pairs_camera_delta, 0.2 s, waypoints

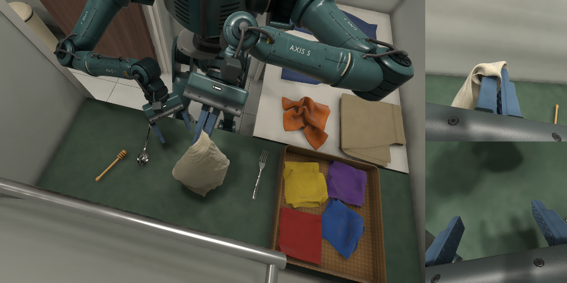R -125 -30 650, 27 77 57, -86 46 -21, 86. L -26 2 381, -35 93 14, -93 -36 9, 2. Base. Camera 1530, 5 -36 -93

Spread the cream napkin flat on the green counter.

R: position x=+8 y=+9 z=-14 rotation rx=-5.4 ry=+2.8 rz=+0.0 grip=+3 | L: position x=+1 y=+8 z=+4 rotation rx=+0.0 ry=+0.0 rz=-0.1 grip=-2 | base forward=+0 left=+0 turn_left=+0.0
